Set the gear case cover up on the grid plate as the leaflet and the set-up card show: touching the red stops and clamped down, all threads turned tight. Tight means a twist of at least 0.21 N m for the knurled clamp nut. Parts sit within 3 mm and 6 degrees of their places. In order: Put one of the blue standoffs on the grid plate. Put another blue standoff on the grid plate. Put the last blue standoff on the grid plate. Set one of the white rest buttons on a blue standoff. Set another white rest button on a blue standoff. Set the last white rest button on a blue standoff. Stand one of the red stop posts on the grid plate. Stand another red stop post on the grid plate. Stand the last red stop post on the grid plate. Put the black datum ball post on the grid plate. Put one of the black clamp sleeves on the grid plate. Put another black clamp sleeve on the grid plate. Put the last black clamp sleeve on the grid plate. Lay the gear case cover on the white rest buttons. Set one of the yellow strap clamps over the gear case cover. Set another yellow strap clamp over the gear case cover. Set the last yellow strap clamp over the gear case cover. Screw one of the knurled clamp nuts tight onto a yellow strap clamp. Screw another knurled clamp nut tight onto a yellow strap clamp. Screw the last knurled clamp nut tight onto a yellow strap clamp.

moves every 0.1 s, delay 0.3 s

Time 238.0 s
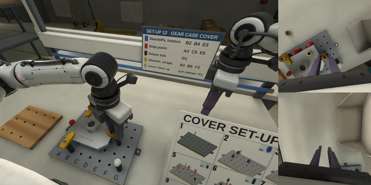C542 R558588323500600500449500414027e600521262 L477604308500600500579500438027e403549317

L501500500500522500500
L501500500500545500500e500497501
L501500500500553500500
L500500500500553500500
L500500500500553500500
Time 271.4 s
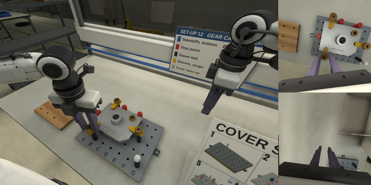C542 R558587323500600500449500414027e600520261 L452602313500600500600500495035e379542298

L500500500500441500500e499497500
L500500500500441499500
L500500500500445499465
L500500499500466500500
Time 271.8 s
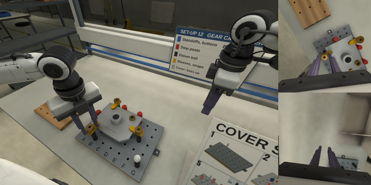C542 R558588323500600500449500414027e600520261 L452603313499600500558500582035e379542298

hold
L501500500500499500500
hold
hold
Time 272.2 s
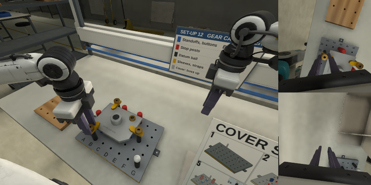C542 R558588323500600500449500414027e600520261 L452603313500600500509500600027e379542298

L500500500500525500500
L500500500500550500500
L500500500500558500500
L501500500500559500500
L501500500500559500500e500497501
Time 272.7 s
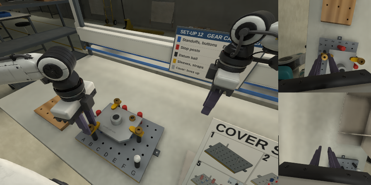C542 R558588323500600500449500414027e600520261 L452603313500600500544500590026e379542298

L501500500500559500500
L501500500500559500500
L501500500500559500500
L501500500500559500500
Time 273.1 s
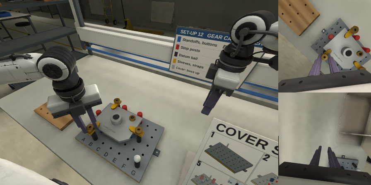C542 R558588323500600500449500414027e600520261 L452603313500600500598500522026e379542298

L501500500500559500500
L501500500500559500500
L501500500500559500500e501499501
L501500500500559500500
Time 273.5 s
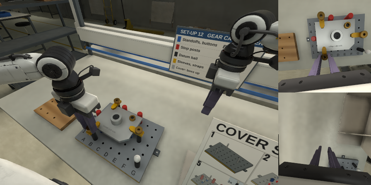C542 R558587323500600500449500414027e600520261 L452603313500600500585500447026e379542297

L502500500500559500500
L502500500500559500500
L502500500500559500500
L502500500500560500500e499497501
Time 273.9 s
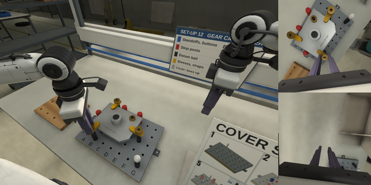C542 R558588323500600500449500414027e600520261 L452603313500600500500500400026e379542298

L501500500500560500500
L501500499500559500500
L501500499500559500500
L501500499500559500500
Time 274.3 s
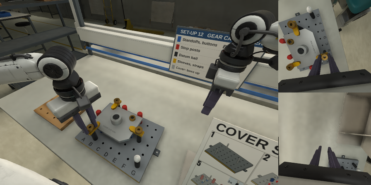C542 R558587323500600500449500414027e600520261 L452603313500600500422500438026e379542298

L501500499499559500500
L501500499499559500500
L501500499500559500500
L501500499500559500500e499498500
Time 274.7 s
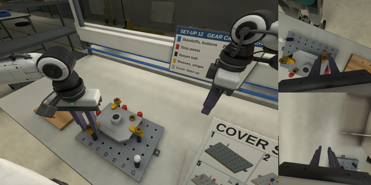C542 R558587323500600500449500414027e600519261 L452603313500600500402500522026e379542298

L501500499500555500510
L501500499500534500508
L501500500500512500500
hold
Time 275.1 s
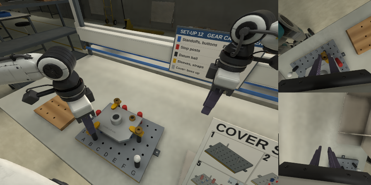C542 R558587323500600500449500414027e600520261 L452603313500600500454500589026e379542298

L500500500500500500500
hold
L500500500500496500500
L500500500500475500500
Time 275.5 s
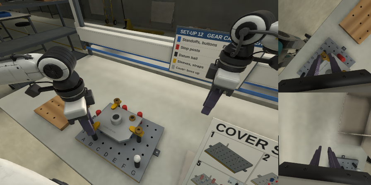C542 R558588323500600500449500414027e600520261 L452603313500600500464500593034e379543298

L500500500500453500500
L500500500500443500500
L500500500500441500500
L500500500500441500500e501497501
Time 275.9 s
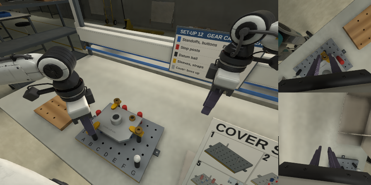C542 R558588323500600500449500414027e600520261 L452603313500600500433500574034e379543298

L500500500500441500500
L500500500500441500500
L500500500500441500500
L500500500500442500500
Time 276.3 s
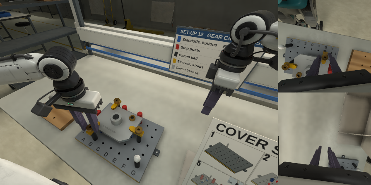C542 R558587323500600500449500414027e600520261 L452603313500600500400500494034e379542298

L500500500500442500500
L500500500500441500500
L500500500500441500500e499497500
L500500500500441500500
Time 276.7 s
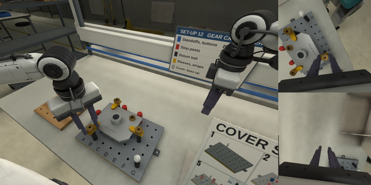C542 R558587323500600500449500414027e600520261 L452603313500600500441500419034e379543298

L500500500500441500500
L500500499499442500500
L500500500500442500500
L500500500500441500500
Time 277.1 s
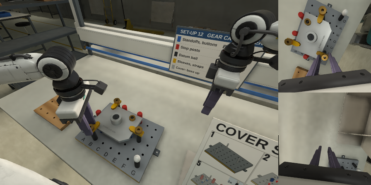C542 R558587323500600500449500414027e600520261 L452603313500600500527500404034e379542298

L500500500500445500465
L500500500500466500500
L500500500500488500500
hold
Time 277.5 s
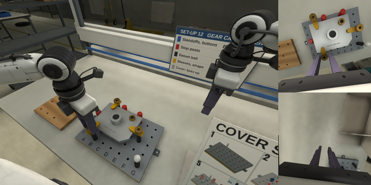C542 R558587323500600500449500414027e600519261 L452603313500600500586500450034e379542298

hold
hold
hold
hold
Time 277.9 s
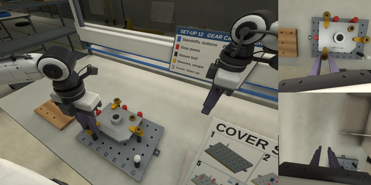C542 R558587323500600500449500414027e600520261 L452603313500600500595501468027e379543298

L501500500499523500500e500497501
L501500500499545500500
L501500500500552499500
L501500500500553499500
L501500500500553500500
L501500500500553500500
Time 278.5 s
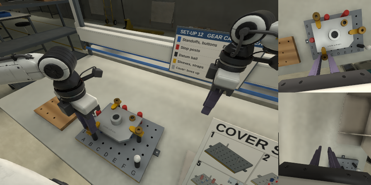C542 R558588323500600500449500414027e600520261 L452603313499600500573500432027e379542298

L501500500500553500500
L501500500500553500500e499498500
L501500500500553500500
L501500500500553500500
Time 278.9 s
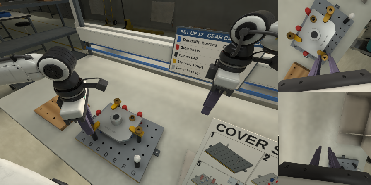C542 R558588323500600500449500414027e600520261 L452603313500600500511500401027e379543298

L501500500500553500500
L501500500499553500500
L501500500499553500500
L501500500500553500500
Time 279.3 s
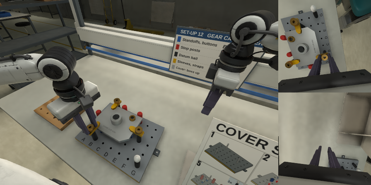C542 R558588323500600500449500414027e600520261 L452603313500600500429500430027e379543298

L500500500500500500500
hold
hold
hold
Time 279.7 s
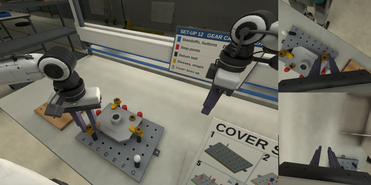C542 R558587323500600500449500414027e600520261 L452603313500600500400500491028e379543298

hold
L500500500500501500500
L501500501500514500500
L501499501500528500500
L501499501501535500500
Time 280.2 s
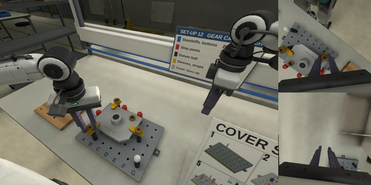C542 R558588323500600500449500414027e600520261 L452603313500600499404500473027e379543298

L501500501501537499500
L501500500500537499500
L501500500500534500500
L501500500500522500500
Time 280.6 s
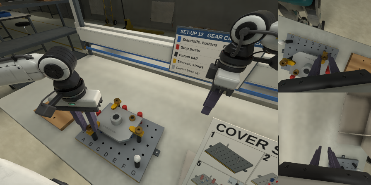C542 R558588323500600500449500414027e600520261 L452603313500600500402500519027e379544298

hold
hold
hold
L501500499500501500510
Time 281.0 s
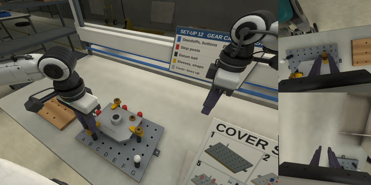C542 R558588323500600500449500414027e600520261 L452603313500600500413500549027e379544298

L501500499500501500508
hold
hold
hold
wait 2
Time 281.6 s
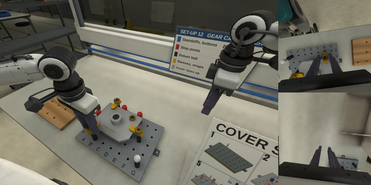C542 R558588323500600500449500414027e600520261 L452603313500600500413500550036e379544298

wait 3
L500490500
L499479502500500500526e501492502
L498469509e503489504
L496463516
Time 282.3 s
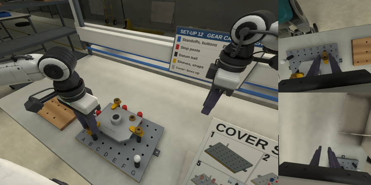C542 R558588323500600500449500414027e600520261 L452603313500600500413500550034e379544298

L495462518
L495466517
L497479512
L498491507
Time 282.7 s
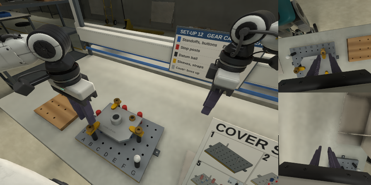C542 R558588323500600500449500414027e600520261 L451588318500600500413500550040e381539300

hold
hold
hold
hold
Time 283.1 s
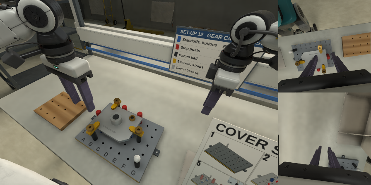C542 R558588323500600500449500414027e600520261 L450580322500600500413500550060e382538301

hold
hold
hold
hold
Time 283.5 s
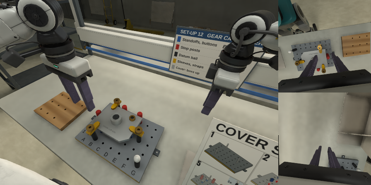C542 R558588323500600500449500414027e600520261 L450580322500600500413500550060e382538301

hold
hold
hold
hold
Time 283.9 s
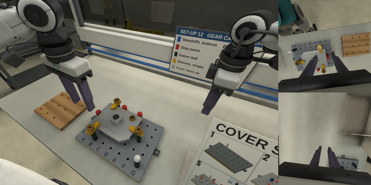C542 R558588323500600500449500414027e600520261 L450580322500600500413500550060e382538302

done
